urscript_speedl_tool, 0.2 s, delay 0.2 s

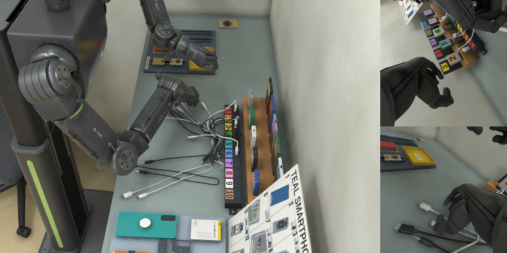R -17 1079 1197, -20 93 30, 84 1 54, 14, tips 14 20 90, 14 58 91, 5 37 62, -8 34 55, -18 33 50. L 93 944 1251, 84 42 34, -38 0 93, 13, tips 14 -22 90, 14 -57 91, 5 -36 62, -8 -34 56, -18 -33 50. Base. Camera 1109, 0 71 71, 100 0 0

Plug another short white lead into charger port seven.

speedl(in_tool([-0.001, -0.004, 0.002, 0.01, -0.02, 0.01]), a=5) # right
rq_move(209) # right
set_thumb([0.000, 0.000, 0.000]) # right
set_index([0.000, 0.000, 0.000]) # right
set_middle([0.000, 0.000, 0.000]) # right
set_ring([0.000, 0.000, 0.000]) # right
set_little([0.000, 0.000, 0.000]) # right
speedl(in_tool([0.000, 0.000, 0.000, 0.00, 0.00, 0.00]), a=5) # left
rq_move(215) # left
set_thumb([0.000, 0.000, 0.000]) # left
set_index([0.000, 0.000, 0.000]) # left
set_middle([0.000, 0.000, 0.000]) # left
set_ring([0.000, 0.000, 0.000]) # left
set_little([0.000, 0.000, 0.000]) # left
set_base([0.000, 0.000, 0.00])
